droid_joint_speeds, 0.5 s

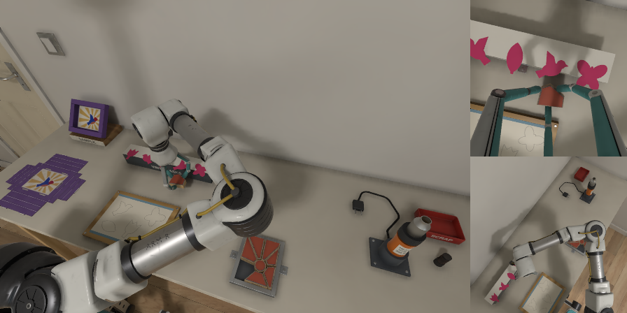R joints -43 123 70 113 -79 82 -17, 545 -195 54, 15 4 -99, -33 -94 -8, 41, tips 0 -25 199, 23 12 199, -26 14 199. Torso joints 152. Base. Camera 79 -577 721, 67 22 -71, 27 -96 -4

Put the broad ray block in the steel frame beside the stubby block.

[0.15, -0.36, -0.01, 0.22, -0.06, 0.26, 0.57, 0.85, 0.000, 0.000, 0.000, 0.000, 0.000, 0.000, 0.000, 0.000, 0.000, 0.002, 0.000, 0.000, 0.000]
